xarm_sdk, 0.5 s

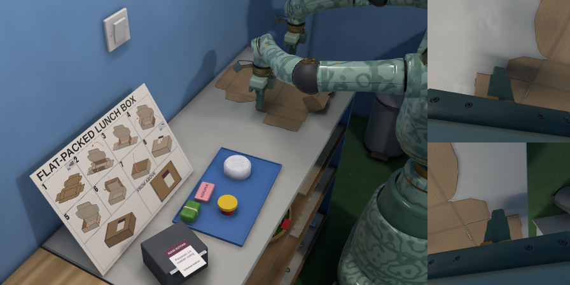R 611 -221 38, 0 -4 -100, 6 -100 4, 0. L 582 132 38, -1 6 -100, 9 -99 -6, 0. Base. Camera 60 1347 971, 38 -66 -64, -87 -50 0
right.set_servo_cartesian([610.7, -221.5, 38.3, 177.5, -0.1, 3.7])
right.set_gripper_position(0)
left.set_servo_cartesian([582.0, 131.9, 38.4, -176.5, 0.5, 5.0])
left.set_gripper_position(0)
base.move(0.0, 0.0, 0.0)

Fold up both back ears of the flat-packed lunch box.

right.set_servo_cartesian([613.1, -218.5, 9.1, 177.5, -0.1, 4.7])
right.set_gripper_position(1)
left.set_servo_cartesian([581.0, 131.0, 10.0, -176.4, 0.6, 5.5])
base.move(0.1, -0.2, 0.0)
